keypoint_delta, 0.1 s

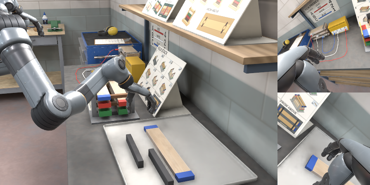R 4 509 1132, 0 100 0, 96 0 27, 69, tips 17 4 123, 27 89 125, 6 90 125, -16 90 121. L -587 288 1636, 0 100 0, -67 0 -74, 96, tips 17 13 122, 29 -106 123, 6 -107 125, -18 -107 121. Camera 625, 0 36 93, 100 0 0

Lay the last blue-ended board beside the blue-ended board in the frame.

R529514458496501499504500502t500499500i500501500m500500500r500500500 L500500500
